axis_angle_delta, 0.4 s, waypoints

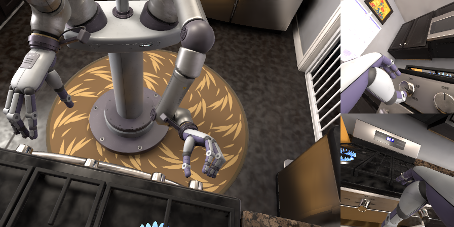R 589 -195 977, 41 9 -91, 78 -56 30, 106, tips 16 -12 136, 28 115 137, 6 116 138, -18 116 134. L 717 155 843, 94 -33 0, -24 -68 -69, 44, tips 17 -22 137, 25 -82 138, 6 -83 138, -15 -83 134. Camera 947 -18 1497, -54 16 -83, 16 98 9

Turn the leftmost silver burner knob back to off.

right position: 0.0 0.0 0.0
left position: 3.5 -1.2 0.0; rotation: 0.01 0.92 0.38 0.7; gripper: 3.1; thumb: -0.1 -0.6 0.0; index: -0.1 0.9 0.0; middle: 0.0 0.8 0.0; ring: 0.0 0.9 0.0
